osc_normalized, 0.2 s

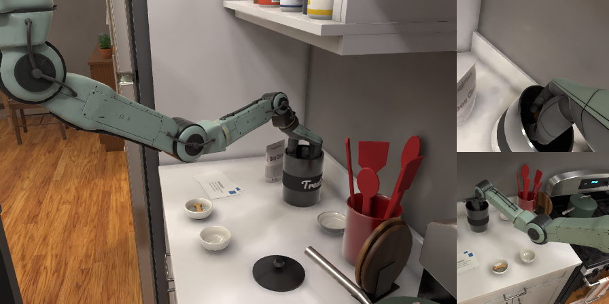R 795 367 127, 1 1 -100, 99 11 1, 17, tips 19 31 149, 20 81 150, 8 53 83, -13 49 74. Camera 283 -801 707, 20 90 -39, 98 -21 0

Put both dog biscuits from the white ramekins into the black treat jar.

[-0.012, -0.003, 0.293, 0.009, -0.006, -0.001, 0.75, 0.001, 0.020, -0.006, 0.000, -0.006, 0.000, -0.006, -0.002, 0.035, 0.000, -0.002, 0.026]
